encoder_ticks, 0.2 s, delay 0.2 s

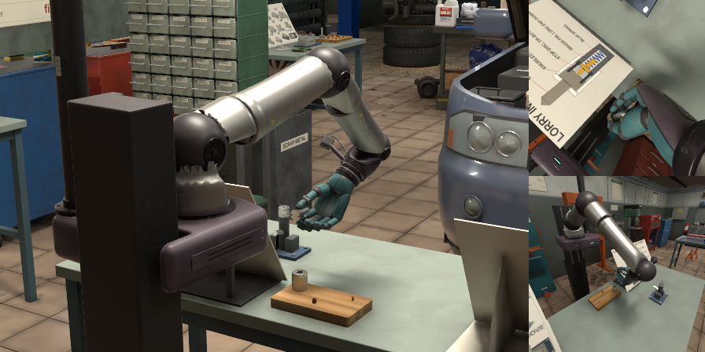R joints 5 76 17 53 3 100 1, 482 92 1023, -99 8 -7, 9 30 -95, 18, tips 15 28 125, 22 59 126, 4 62 126, -13 54 122, -28 55 109. Torso joints 853. Base. Camera -969 -989 1619, 75 61 -27, 63 -78 -2
2105,2915,2238,2650,2079,3180,2058,18,15,28,125,22,59,126,4,62,126,-13,54,122,-28,55,109,853,0,0,2048

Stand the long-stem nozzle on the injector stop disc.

2093,2935,2239,2610,2091,3234,2086,3,17,43,121,21,48,122,5,56,123,-13,54,122,-28,55,109,853,0,0,2048
